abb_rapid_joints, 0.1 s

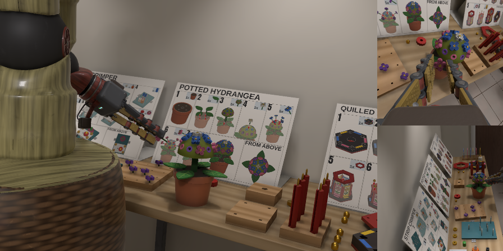R joints -53 -10 57 126 -103 54 146, 401 126 178, 79 -27 -55, -8 -94 34, 23. Torso joints 259. Base. Camera -255 -707 412, 67 72 -19, 74 -66 8
MoveAbsJ [-52.8,-10.4,56.8,125.5,-103.0,54.4,146.4], vmax, fine, tool0;
g_MoveTo 22.7;
Set_torso [259.5];
Set_base [0.0,0.0,0.0];

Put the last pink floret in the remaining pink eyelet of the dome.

MoveAbsJ [-49.9,-13.3,63.4,128.3,-114.8,61.8,149.1], vmax, fine, tool0;
g_MoveTo 20.8;
Set_base [0.0,0.1,0.0];
